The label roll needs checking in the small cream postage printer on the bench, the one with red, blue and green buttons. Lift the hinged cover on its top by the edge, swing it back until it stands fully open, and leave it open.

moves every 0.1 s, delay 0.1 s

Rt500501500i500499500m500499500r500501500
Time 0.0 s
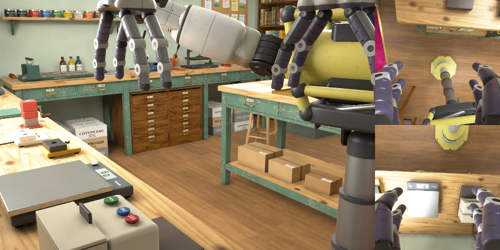C514 R461521482500600500560500420202t529383735i529616735m471616735r471384735e451469595 L571523440500600500440500580202t529617735i529383734m471383734r471617734e657464365

R501501494t500504501i500495502m500495502r500505502e502495497
R503503485499500502500t500514504i500479506m500479506r500521506e505488493
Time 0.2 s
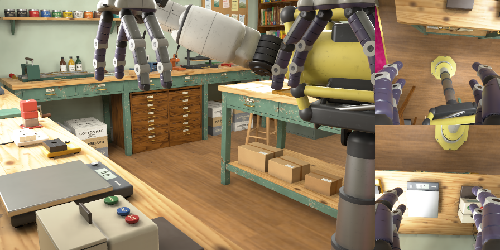C514 R461521482500600500560500420202t529384735i529616735m471616735r471384735e451469595 L571523440500600500440500580202t529617735i529383734m471383734r471617734e657464365

R505506473498500503500t500505501i500492502m500492502r500508502e507484485
R506508464497501505500t500513503i500479504m500479504r500521504
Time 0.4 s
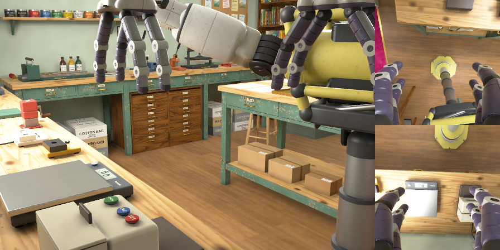C514 R461522478499600499560500420186t529392737i529604739m471604739r471396739e452467593 L570523440500600500440500580202t529617735i529383734m471383734r471617734e657464365

R507510457496501506500t500499499i500502499m500502499r500498499
R508512452494500506500t500509502i500488502m500488502r500512502
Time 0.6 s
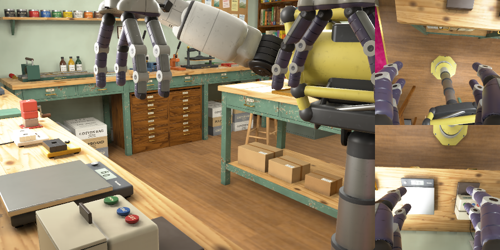C514 R462524469495600498559501419174t529397738i529597740m471597740r471403740e453464588 L571523440500600500440500580202t529617735i529383734m471383734r471617734e657464365

R508514450494500507500t500490497i500517495m500517495r500484495
R507515449493500507500t500491497i500515495m500515495r500485495
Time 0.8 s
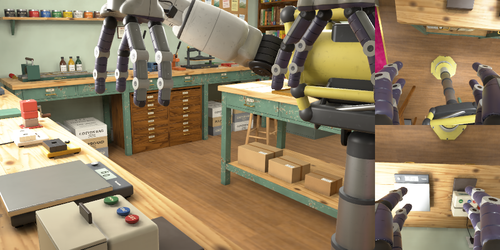C514 R464527459491600495559501419171t529399738i529596740m471596740r471404740e454463580 L571523440500600500440500580202t529617735i529383734m471383734r471617734e657464365

R506515450493501508500
R505517450492501508500e507497470
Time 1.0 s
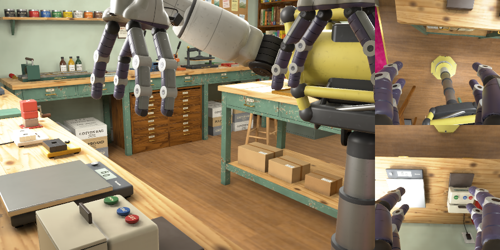C514 R464530448486599492558501419195t529389735i529610736m471610736r471390736e455462572 L571523440500600500440500580202t529617735i529383734m471383734r471617734e657463365

R505518451492500508500
R504519452491500508500
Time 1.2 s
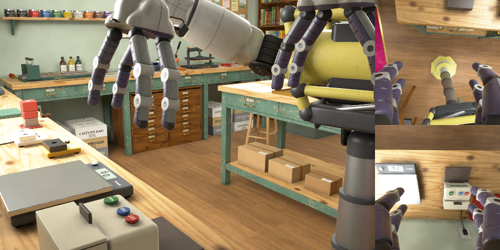C514 R465534438481598489557502418199t529388735i529612735m471612735r471388735e457461564 L571523440500600500440500580202t529617735i529383734m471383734r471617734e657463365

R502522452491500509500
R500524453491500510500e505511472
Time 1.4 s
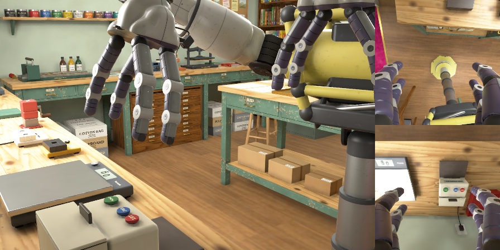C514 R465538427475596485557501418199t529388735i529612735m471612735r471388735e459461557 L571523440500600500440500580202t529617735i529383734m471383734r471617734e657463365

R499524456491500510500e504514473
R497524462491500510500
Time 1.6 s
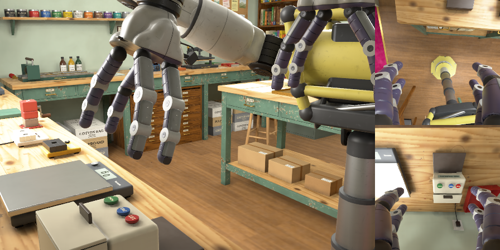C514 R465543417469593481556502417199t529388735i529613735m471613735r471388735e461463549 L571523440500600500440500580202t529617735i529383734m471383734r471617734e657463365

R495521469492500508500
R496519476494499505500
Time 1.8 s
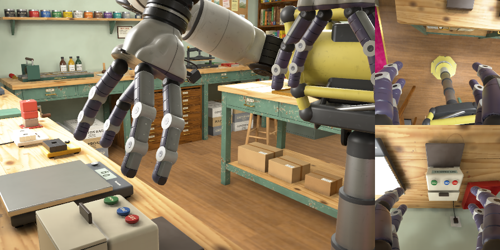C514 R463548409463590477556502417199t529388735i529613735m471613735r471388735e462466543 L571523440500600500440500580202t529617735i529383734m471383734r471617734e657463365

R495515483
R496512488
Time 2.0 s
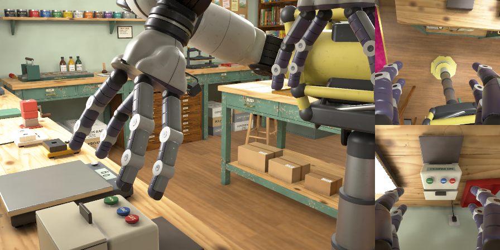C514 R462551405460588475556501417199t529388735i529613735m471613735r471388735e463468540 L571523440500600500440500580202t529617735i529383734m471383734r471617734e657463365

R496507493
R498503497
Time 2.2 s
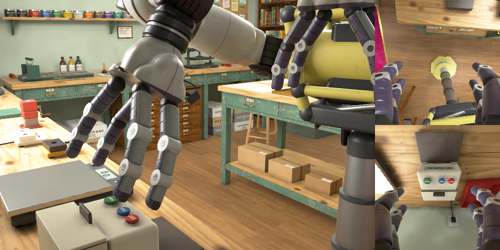C514 R461553403460588474556501417199t529388735i529613735m471613735r471388735e463470538 L571523440500600500440500580202t529617735i529383734m471383734r471617734e657463365

hold
R500500500
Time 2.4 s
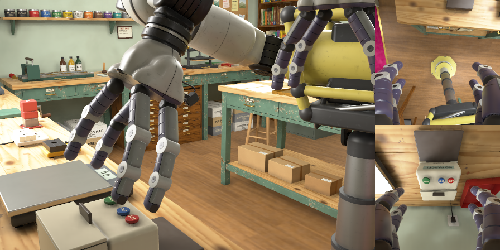C514 R461554402460588473556501417199t529388735i529613735m471613735r471388735e463470538 L571523440500600500440500580202t529617735i529383734m471383734r471617734e657463365

hold
hold
hold
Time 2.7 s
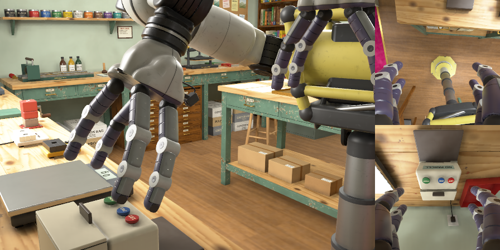C514 R461554402460588473556500417199t529388735i529613735m471613735r471388735e462470538 L571523440500600500440500580202t529617735i529383734m471383734r471617734e657464365

R495503495498500503500t500508500i500493500m500493500r500507500
R490506490497500505500t500512500i500488500m500488500r500512500
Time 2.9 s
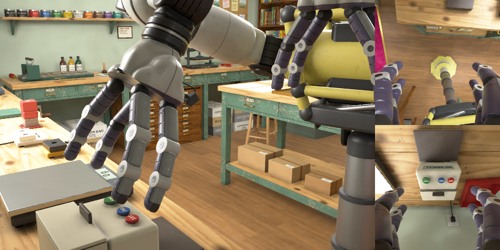C514 R461554402460587473556500417199t529388735i529612735m471612735r471388735e462470538 L571523440500600500440500580202t529617735i529383734m471383734r471617734e657464364

R488510489496500505500t500501501i500498501m500498501r500502501e491529495
R489509491496500505500t500502501i500496502m500496502r500504502e484548497
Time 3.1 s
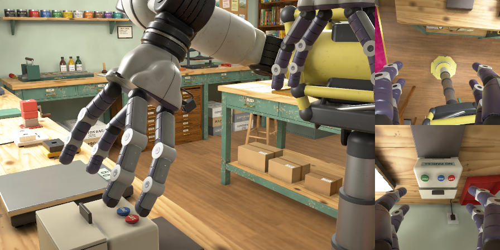C514 R458555399456585471556501417180t529397735i529603735m471603735r471397735e463471537 L571523440500600500440500580202t529617735i529383734m471383734r471617734e657464365

R487511493496501506500t500499500i500496500m500496500r500504500e485551497
R488509491495500506500t500502499i500498499m500498499r500502499e490539498
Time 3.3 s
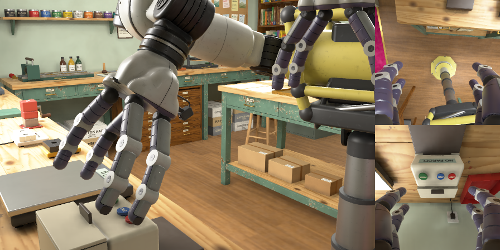C514 R456557398454583469556500417183t529395736i529604736m471604736r471396736e459481536 L570523440500600500440500580202t529617735i529383734m471383734r471617734e658464364

R490512490495500507500t500503499i500499499m500499499r500501499e492543496
R488517490494500509500t500504499i500499499m500499499r500501499e492552497
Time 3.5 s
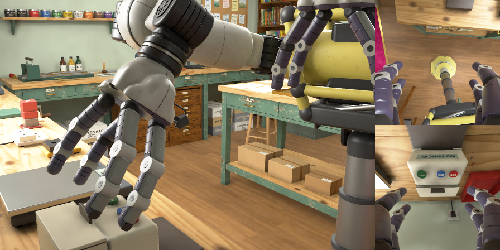C514 R453559396451580466556500417180t529396735i529602735m471602735r471398735e457489536 L571523440500600500440500580202t529617735i529383734m471383734r471617734e657463365

R488520492494501509500t500501501i500496501m500496501r500504501e494552497
R490518494495501508500t500499500i500501500m500501500r500499500e496543499
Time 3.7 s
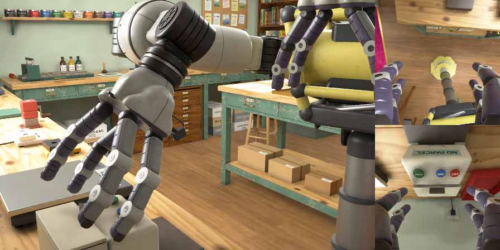C514 R451562393447577464556500417175t529399735i529600735m471600735r471400735e456499535 L571523440500600500440500580202t529617735i529383734m471383734r471617734e658464365

R495510496496500506500t500503501i500496501m500496501r500504501e498526500
R497507498497500504500t500505499i500496499m500496499r500504499e498515503
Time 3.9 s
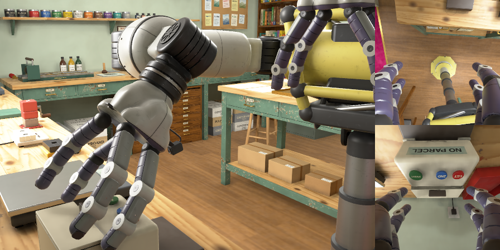C514 R449565392443573462556500417176t529398735i529600735m471600735r471400735e455509534 L570523440500600500440500580202t529617735i529383734m471383734r471617734e657463364

Rt500511499i500490499m500490499r500510499e499510501
Rt500510499i500490499m500490499r500510499
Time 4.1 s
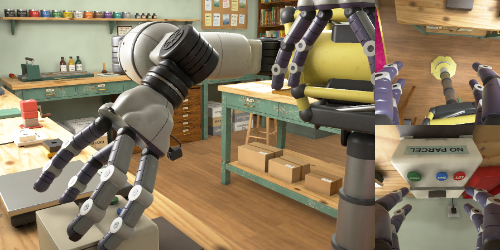C514 R448567392442571461556500417167t529403735i529596735m471596735r471404735e454512535 L571523440500600500440500580202t529617735i529383734m471383734r471617734e657464365

Rt500508500i500489500m500489500r500511500
Rt500494500i500499500m500499500r500501500
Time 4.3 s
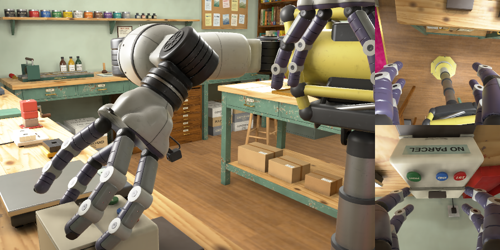C514 R448566392442571461556500417157t529409734i529591734m471589734r471411734e454513535 L570522440500600500440500580202t529617735i529383734m471383734r471617734e657463364

Rt500497501i500494501m500498501r500502501
Rt500501501i500491501m500495501r500505501
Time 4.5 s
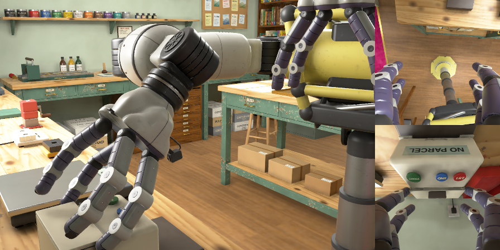C514 R448567392441571461556500417159t529406735i529591734m471587735r471413735e454513535 L571523440500600500440500580202t529617735i529383734m471383734r471617734e657463364

Ri500491501
Rt500508500i500487501m500491500r500509500
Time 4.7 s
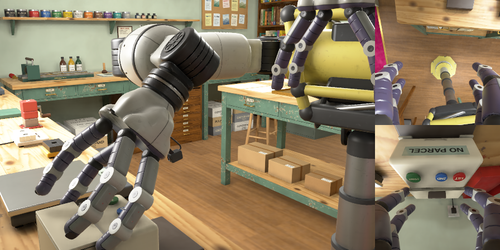C514 R448567392441571461556500417158t529406735i529590734m471585735r471415735e454513535 L571523440500600500440500580202t529617735i529383734m471383734r471617734e657463364

Rt500508500i500486501m500492500r500508500
R500500501
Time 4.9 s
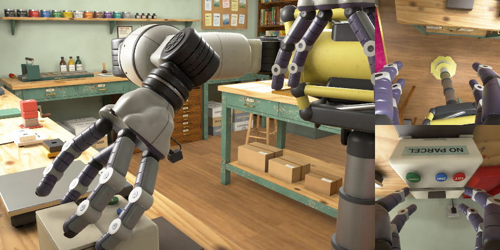C514 R448567392441571461556500417155t529408735i529589734m471579735r471421735e454513534 L571523440500600500440500580202t529617735i529383734m471383734r471617734e657463364

hold
R499498500
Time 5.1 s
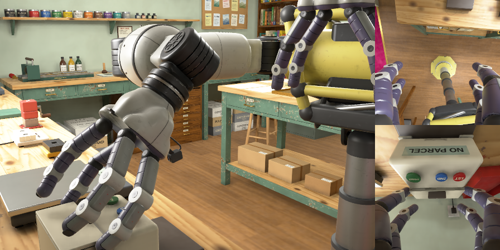C514 R448567392441571461556500417155t529409735i529589734m471576735r471424735e454513535 L571523440500600500440500580202t529617735i529383734m471383734r471617734e657463364

R499494500501500499500
R498489499502500498500
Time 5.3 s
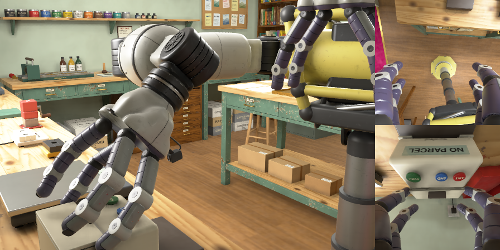C514 R448566392442571461556500417155t529409735i529589734m471575735r471425735e454513535 L571523440500600500440500580202t529617735i529383734m471383734r471617734e657463364

R496485498502500497500
R494484497503500496500
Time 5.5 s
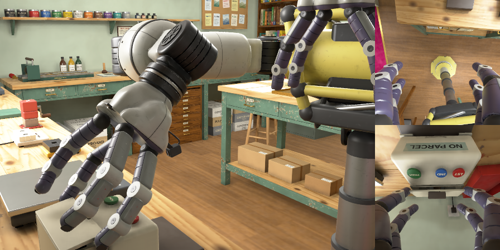C514 R448564391443572462556500417155t529408735i529589734m471575735r471425735e455512534 L571523440500600500440500580202t529617735i529383734m471383734r471617734e657463364

R491483495503500496500
R489482493503500495500
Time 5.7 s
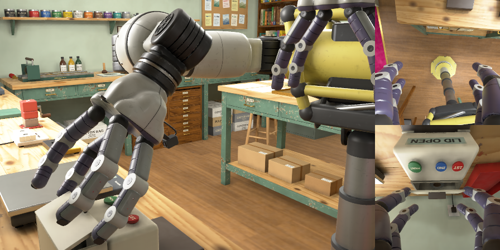C514 R446561391445575463556500417155t530409735i529589734m471575735r471425735e455510533 L571523440500600500440500580202t529617735i529383734m471383734r471617734e657463364

R487484492503500496500
R485486491503500496500
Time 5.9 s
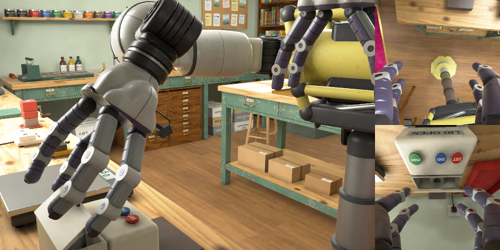C514 R444557389448578465556500417155t530409735i529589734m471575735r471425735e456508532 L571523440500600500440500580202t529617735i529383734m471383734r471617734e657463364

R484489490503500496500e507488490
R483491489503500496500e508489489
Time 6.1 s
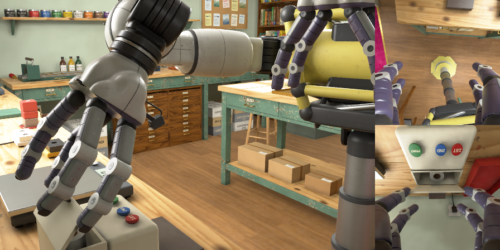C514 R441555387451581467556500417155t530409735i529589734m471575735r471425735e457507529 L571523440500600500440500580202t529617735i529383734m471383734r471617734e657463365

R482493489502500497500e508494487
R482496489502500497500
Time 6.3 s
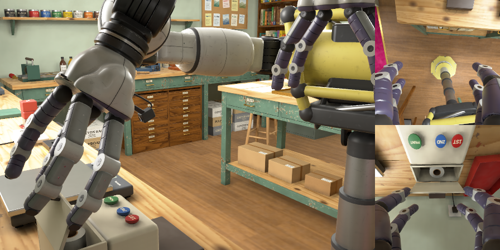C514 R438553385454583469556500417155t530409735i529589734m471575735r471425735e459504527 L571523440500600500440500580202t529617735i529383734m471383734r471617734e657464365

R485499491501500498500
R488500493501500499500
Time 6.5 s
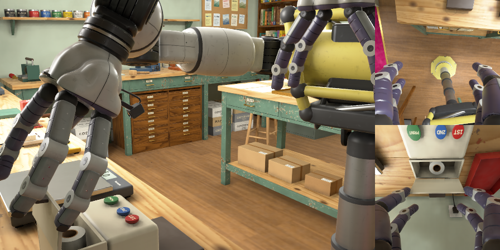C514 R435553383457585471556500417155t530409735i529589734m471575735r471425735e461503523 L571523440500600500440500580202t529617735i529383734m471383734r471617734e657463365

R490501494500500499500
R492501496500500500500
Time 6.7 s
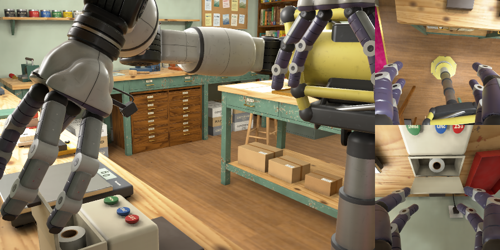C514 R433553381458586472556500417155t530408735i529589734m471575735r471425735e463503521 L571523440500600500440500580202t529617735i529383734m471383734r471617734e657464365

R494501497500500500500
hold
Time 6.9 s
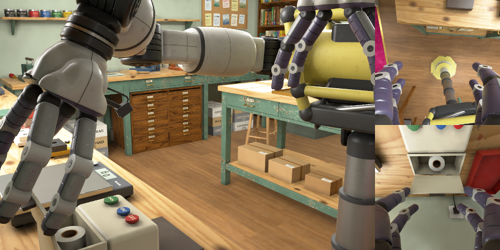C514 R431553380459587472556500417155t530409735i529589734m471575735r471425735e464503520 L570523440500600500440500580202t529617735i529383734m471383734r471617734e657464365

hold
hold
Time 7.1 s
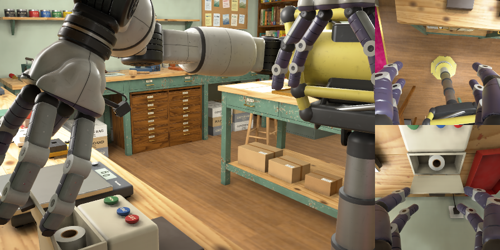C514 R431553380459587472556500417155t530408735i529589734m471575735r471425735e464503519 L571523440500600500440500580202t529617735i529383734m471383734r471617734e657464365

Rt500505501i500490501
R498500500t500501500i500497500
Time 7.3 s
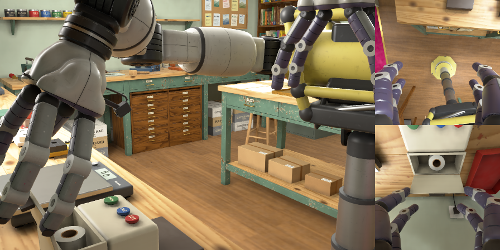C514 R431553380459587472556500417155t530408735i529589734m471575735r471425735e464503519 L571523440500600500440500580202t529617735i529383734m471383734r471617734e657464365

R498499500t500499500i500501500m500501500r500499500
R498498500t500497500i500503500m500504500r500496500
R499494499500500500500t500495500i500505500m500507500r500493500
